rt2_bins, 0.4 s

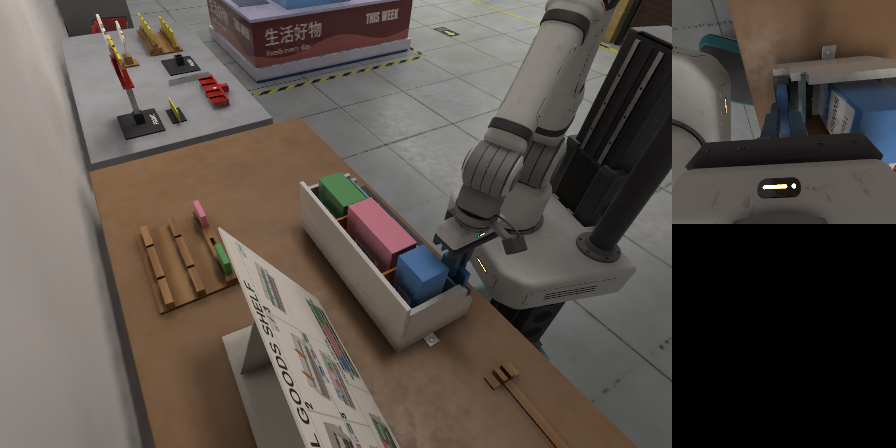R 302 198 98, 1 -1 -100, 95 32 0, 12. Base. Camera 630 627 665, -16 -71 -69, -98 20 2

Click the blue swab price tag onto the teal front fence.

0 128 128 123 128 128 128 255 128 128 128
